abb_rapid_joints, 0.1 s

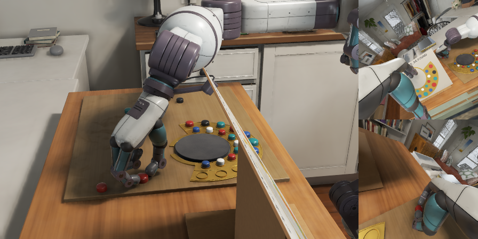R joints 127 3 -87 73 66 -63 41, 849 287 13, 0 0 -100, 82 57 1, 8, tips 24 36 134, 26 75 136, 9 54 92. L joints 42 87 45 115 94 -103 24, 508 527 321, 0 0 -100, -100 0 0, 119, tips 21 14 152, 30 -130 154, 6 -130 154. Torso joints 267. Base. Camera 858 1009 479, -11 -90 -43, -99 13 -2
T_ROB_R: MoveAbsJ [126.9,2.9,-87.5,73.0,66.2,-62.5,40.5], vmax, fine, tool0;
T_ROB_R: g_MoveTo 8.3;
T_ROB_R: Set_thumb [23.9,36.1,133.7];
T_ROB_R: Set_index [26.4,75.2,135.9];
T_ROB_R: Set_middle [8.9,54.3,92.5];
T_ROB_L: MoveAbsJ [41.8,87.2,45.1,115.4,93.5,-102.8,24.0], vmax, fine, tool0;
T_ROB_L: g_MoveTo 119.0;
T_ROB_L: Set_thumb [21.4,13.5,151.9];
T_ROB_L: Set_index [29.9,-129.6,153.6];
T_ROB_L: Set_middle [5.8,-130.1,154.5];
Set_torso [266.6];
Set_base [0.0,0.0,0.0];

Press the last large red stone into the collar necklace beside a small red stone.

T_ROB_R: MoveAbsJ [126.9,2.9,-87.5,72.9,66.3,-62.5,40.5], vmax, fine, tool0;
T_ROB_R: g_MoveTo 6.9;
T_ROB_R: Set_thumb [24.0,37.7,132.9];
T_ROB_R: Set_index [26.9,73.2,134.4];
T_ROB_R: Set_middle [8.9,54.8,92.0];
